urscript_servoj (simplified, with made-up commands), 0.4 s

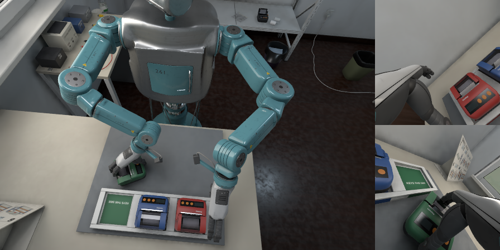R joints 101 12 -112 88 68 -99 142, 534 -125 43, 2 -3 -100, 45 -89 4, 96, tips 15 -12 122, 21 111 120, 4 110 124. L joints 98 31 -86 73 62 -64 46, 689 193 163, 4 -1 -100, -100 2 -4, 96, tips 15 28 113, 21 -122 113, 4 -122 115. Torso joints 271. Base. Camera 789 96 830, -52 0 -85, -7 100 4
right: servoj([1.7576, 0.2023, -1.9624, 1.5335, 1.1797, -1.7200, 2.4760])
right: rq_move(0)
right: set_thumb([0.015, -0.012, 0.122])
right: set_index([0.021, 0.111, 0.120])
right: set_middle([0.004, 0.110, 0.124])
left: servoj([1.7155, 0.5483, -1.4983, 1.2654, 1.0778, -1.1108, 0.7997])
left: rq_move(0)
left: set_thumb([0.015, 0.028, 0.113])
left: set_index([0.021, -0.122, 0.113])
left: set_middle([0.004, -0.122, 0.115])
set_torso([0.271])
set_base([0.000, 0.000, 0.0000])

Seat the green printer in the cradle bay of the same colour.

right: servoj([1.8024, 0.2106, -1.9394, 1.5540, 1.1962, -1.7588, 2.4417])
right: rq_move(10)
right: set_thumb([0.015, 0.015, 0.126])
right: set_index([0.021, 0.096, 0.125])
right: set_middle([0.004, 0.097, 0.125])
left: servoj([1.7155, 0.5492, -1.4985, 1.2671, 1.0772, -1.1108, 0.8006])
left: set_index([0.021, -0.122, 0.114])
left: set_middle([0.004, -0.123, 0.115])
